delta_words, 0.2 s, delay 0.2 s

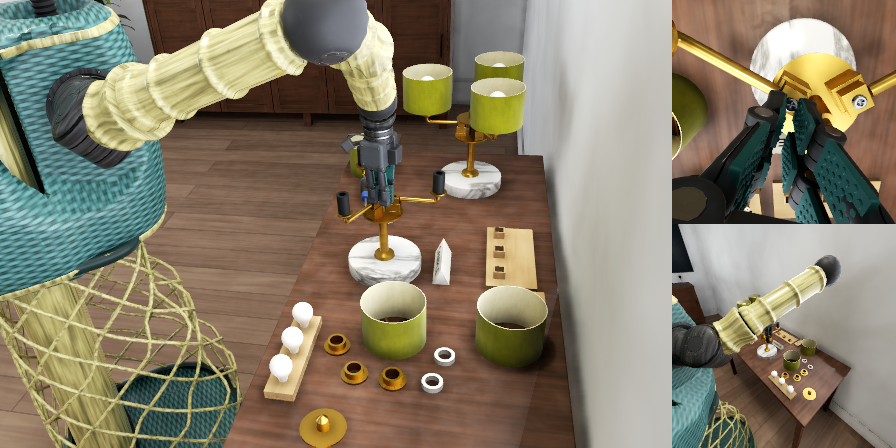R 49 715 1237, 0 100 0, 50 0 86, 9. Base. Camera 937, -4 53 84, 100 7 0

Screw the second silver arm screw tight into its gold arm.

R left 4 down 1 near 4 cw 16 close 9 B500500500
